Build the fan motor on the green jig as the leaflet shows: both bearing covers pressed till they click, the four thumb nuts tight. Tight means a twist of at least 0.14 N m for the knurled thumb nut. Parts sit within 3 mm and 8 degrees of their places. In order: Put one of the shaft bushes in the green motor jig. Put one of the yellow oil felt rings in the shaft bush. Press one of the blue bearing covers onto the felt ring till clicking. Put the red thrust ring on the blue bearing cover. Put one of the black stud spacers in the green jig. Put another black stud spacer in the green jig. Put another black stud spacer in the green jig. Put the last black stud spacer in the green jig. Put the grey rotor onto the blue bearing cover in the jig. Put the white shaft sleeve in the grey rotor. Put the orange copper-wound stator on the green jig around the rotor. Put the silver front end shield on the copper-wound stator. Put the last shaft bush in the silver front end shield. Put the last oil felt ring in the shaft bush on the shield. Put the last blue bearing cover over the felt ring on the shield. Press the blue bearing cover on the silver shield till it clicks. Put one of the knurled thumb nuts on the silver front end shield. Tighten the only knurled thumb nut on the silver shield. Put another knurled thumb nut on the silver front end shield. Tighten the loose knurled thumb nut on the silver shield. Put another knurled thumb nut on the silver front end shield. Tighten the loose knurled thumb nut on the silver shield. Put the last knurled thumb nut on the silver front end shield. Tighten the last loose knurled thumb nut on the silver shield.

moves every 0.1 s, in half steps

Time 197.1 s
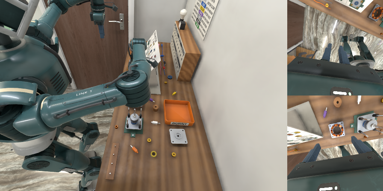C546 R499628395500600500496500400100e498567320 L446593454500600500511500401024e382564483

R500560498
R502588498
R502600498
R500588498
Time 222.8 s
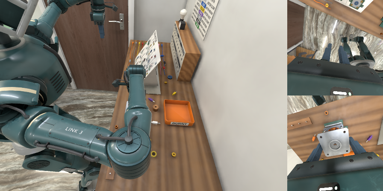C546 R498634354500600500504500600083e498574279 L446593454500600500511500401024e382563483

hold
R500504500
R500510502
R498512502
R498514500
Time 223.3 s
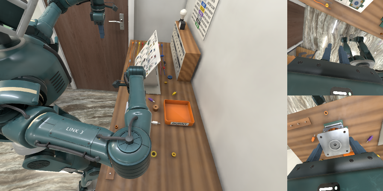C546 R498636354500600500504500600083e499575280 L446593454500600500511500401024e382563483

R500526498
R502540498
R500544500
R500540500
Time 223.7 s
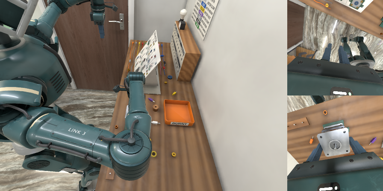C546 R498644354500600500504500600083e499579280 L446593454500600500511500401024e382563483

R500530500
R500518500
hold
hold
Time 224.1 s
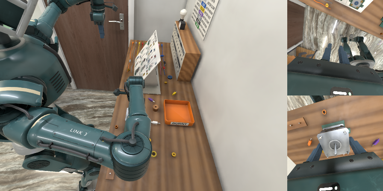C546 R498648354500600500504500600083e499581280 L446593454500600500511500401024e382563483

hold
R500504500500500500514
R500504500500500500513
hold
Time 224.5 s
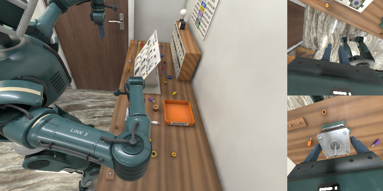C546 R498648354500600500504500600096e499581280 L446593454500600500511500401024e382563483

hold
hold
hold
R500472500e500482498
R500440500e498464496 Le500500500
